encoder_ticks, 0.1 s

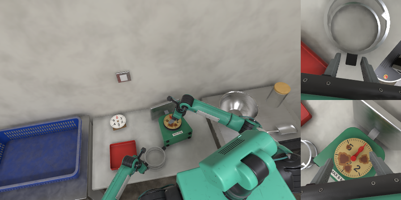R joints 50 15 -57 88 -131 81 -1, 643 20 158, 23 33 -92, 83 -56 0, 83. L joints 1 51 -31 114 -127 63 -27, 429 266 13, 18 -36 -92, -88 -47 1, 46. Torso joints 836. Base. Camera -67 244 1318, 60 -8 -79, -23 -97 -8
2613,2222,1401,3047,559,2965,2039,83,2054,2626,1700,3347,605,2769,1742,46,836,0,0,2048

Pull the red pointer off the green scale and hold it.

2609,2223,1399,3041,557,2958,2035,83,2057,2631,1703,3356,609,2776,1748,46,836,0,0,2048
